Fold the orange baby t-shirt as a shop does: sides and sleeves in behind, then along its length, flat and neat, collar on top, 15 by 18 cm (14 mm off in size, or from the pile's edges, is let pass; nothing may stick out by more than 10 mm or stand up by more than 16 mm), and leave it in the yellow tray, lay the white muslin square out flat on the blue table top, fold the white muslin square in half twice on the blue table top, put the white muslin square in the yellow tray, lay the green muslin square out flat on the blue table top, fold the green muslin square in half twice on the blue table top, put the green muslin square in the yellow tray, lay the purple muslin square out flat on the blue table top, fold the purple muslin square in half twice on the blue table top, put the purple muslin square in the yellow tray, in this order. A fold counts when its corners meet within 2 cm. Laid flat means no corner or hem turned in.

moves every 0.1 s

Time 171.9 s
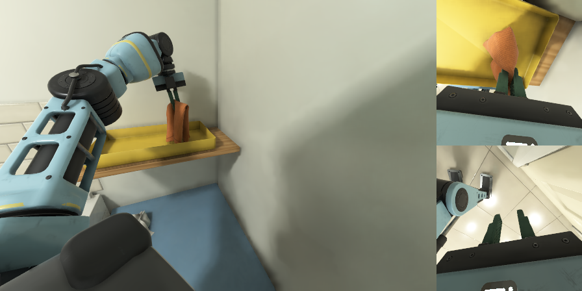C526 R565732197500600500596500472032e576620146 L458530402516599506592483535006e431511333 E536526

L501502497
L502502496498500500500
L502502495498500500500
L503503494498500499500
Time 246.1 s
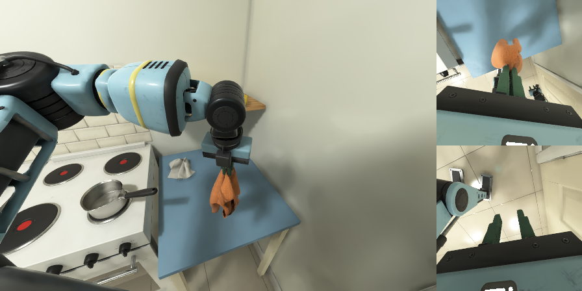C534 R572729231500600500598500519032e604617191 L507575327506598521596501471004e427516312 E509534

L503510494498514503500
L502510495498513503500e504504502
L502511497498512503500e503504502
L501511499498511502500
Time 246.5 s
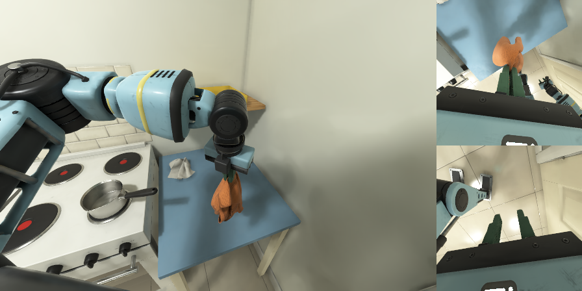C534 R572729231500600500598500519032e604617191 L508580325505598518588504453004e429518313 E509534

L502514503498510501500
L502515507499510501500
L503517510499509502500
L503517511499507501500
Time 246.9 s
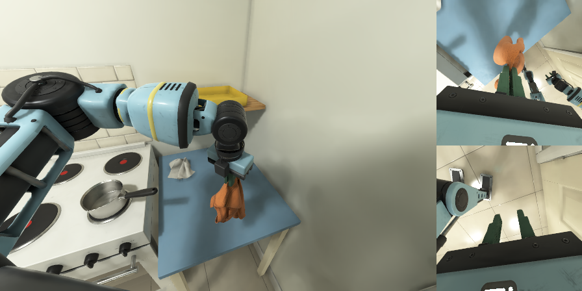C534 R572729231500600500598500519032e604617191 L509585326505599515581504441004e430523315 E509534

L503516510499506501500
L502513509500506501500
L501508505
L501502502500501500500
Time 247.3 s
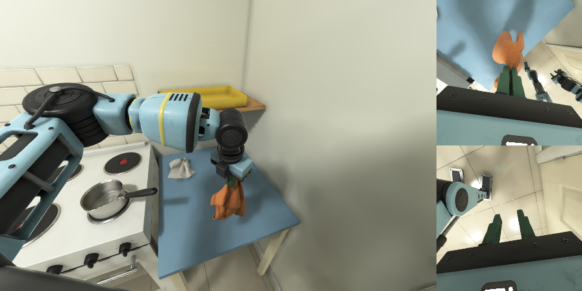C534 R572729231500600500598500519032e604617191 L510592331505599513575505434004e431527316 E509534

hold
L500500500
hold
hold
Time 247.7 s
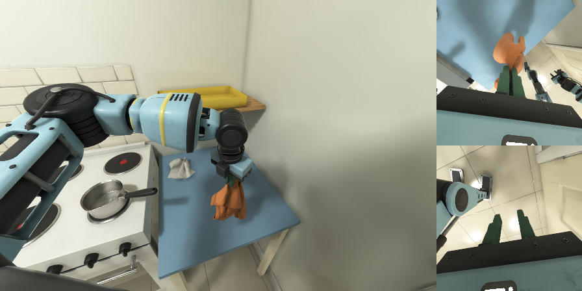C534 R572729231500600500598500519032e604617191 L510592331505599513575505434004e432528316 E509534

hold
hold
hold
hold
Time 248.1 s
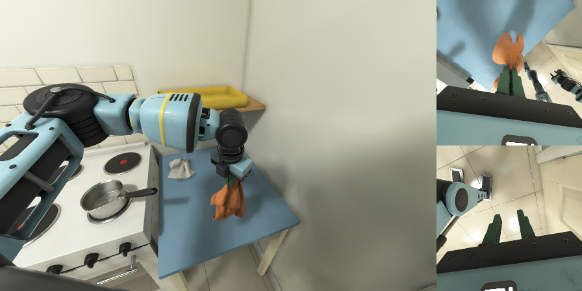C534 R572729231500600500598500519032e604617191 L510592331505599513575505434004e432528316 E509534

hold
hold
hold
hold
